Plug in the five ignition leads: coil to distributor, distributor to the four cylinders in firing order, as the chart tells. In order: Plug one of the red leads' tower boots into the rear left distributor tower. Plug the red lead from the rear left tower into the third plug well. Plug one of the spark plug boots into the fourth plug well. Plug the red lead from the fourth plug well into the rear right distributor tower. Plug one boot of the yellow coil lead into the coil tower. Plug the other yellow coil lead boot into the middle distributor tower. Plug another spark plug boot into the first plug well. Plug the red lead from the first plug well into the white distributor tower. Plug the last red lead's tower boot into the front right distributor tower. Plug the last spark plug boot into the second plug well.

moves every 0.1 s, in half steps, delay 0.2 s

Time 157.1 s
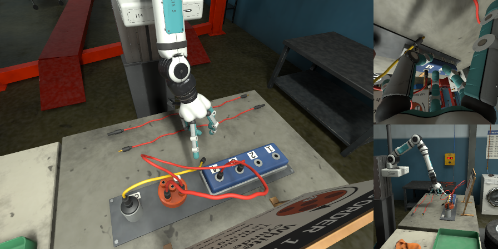C548 R520622353541591491591460506031t500477647i612464630m513519647r486519646l387463629e481475398

R483544473497502499500
R485530481
R491514489
R496504498
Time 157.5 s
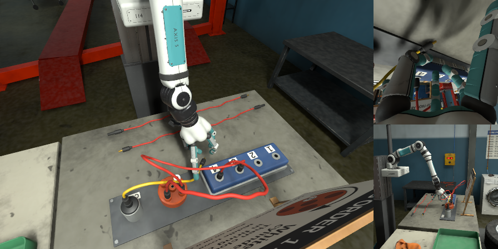C548 R519633346541591491591460506031t500477647i612464630m513519647r486519646l387463629e480484393

hold
hold
hold
hold
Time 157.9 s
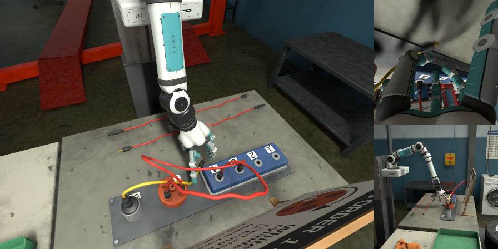C548 R518635344541591490591460505031t500477647i612464630m513519647r486519646l387463629e480486392

hold
R497498502
hold
hold
hold
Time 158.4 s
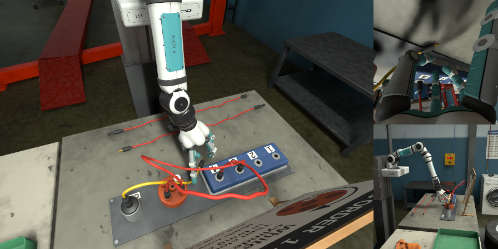C548 R518635344541591490591460505031t500477647i612464630m513519647r486519646l387463629e480486392

hold
R495512496502510499500
R492526491504520500500
R492530491506522498500
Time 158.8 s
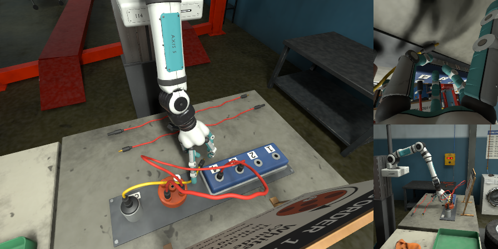C548 R518635344541591490591459505031t500477647i612464630m513519647r486519646l387463629e480487392

R495530492504520500500
R494532494503514501500
R494532499
R496530498r496501502l499496498
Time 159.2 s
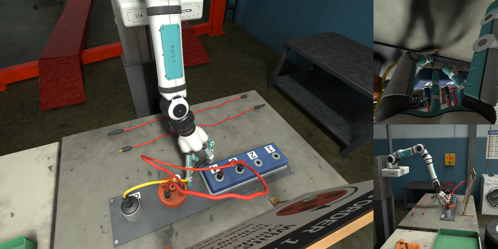C548 R517641342539591487591459491030t500477647i612464630m513519647r488519646l388465630e480491390

R496528498t500496501r494502502
R496524498t500492504r493503503l498495497
R499520498t500489506r492503503l498494497
Rt500486507r491503503
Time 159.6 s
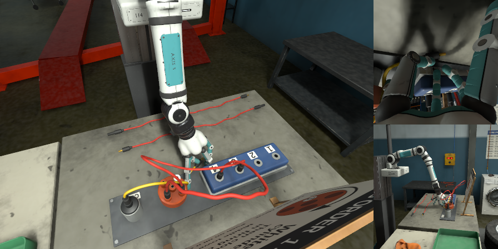C548 R517647342539591486591460490022t500485642i612464630m513519647r491517645l388466631e481496389

R498516497506504498500t500483508r490503503l499494497
Rt500481508r489504502l499494497
Rt500479509l499494497
Rt500477509r488504502l496495495
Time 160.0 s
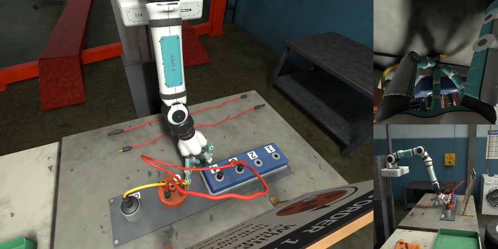C548 R517647342539591485591459491022t500486641i612464630m513519647r490518646l387465630e481497389

Rt500485508m499498500r493500502l497498497
Rt500494506m497496500r498497502l498500498
Rt500495505m497496500r499497501l498501499
Rt500496505m497496500r500495501
